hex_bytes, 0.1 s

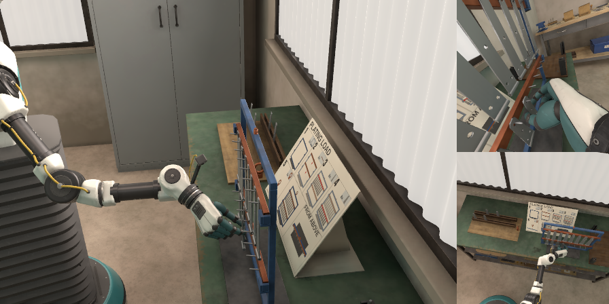R 10 771 958, 83 56 7, 10 -1 -100, 10, tips 15 29 124, 15 64 125, 7 44 68, -10 41 60, -21 40 54. Base. Camera 1681, -2 49 87, 100 3 0

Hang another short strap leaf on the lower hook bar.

80F80183D800800800FFF800800800800800800800800800800800800800800800800800800
